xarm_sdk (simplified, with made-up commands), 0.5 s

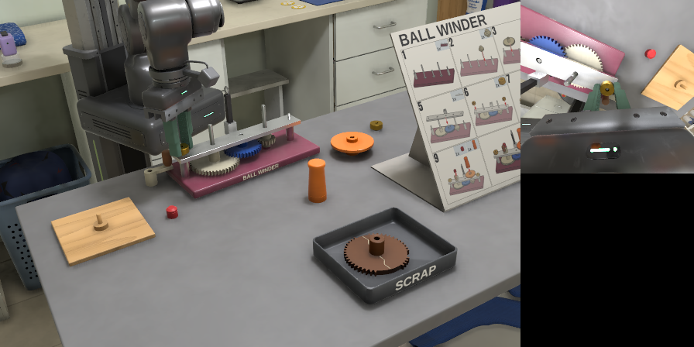R 433 -268 80, 0 0 -100, 16 -99 0, 24. Camera 1176 -895 543, -58 65 -48, 77 63 -7
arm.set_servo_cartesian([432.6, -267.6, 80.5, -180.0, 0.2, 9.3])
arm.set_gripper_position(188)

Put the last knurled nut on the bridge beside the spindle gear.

arm.set_servo_cartesian([433.8, -268.5, 83.4, -180.0, -0.1, 8.5])
arm.set_gripper_position(327)
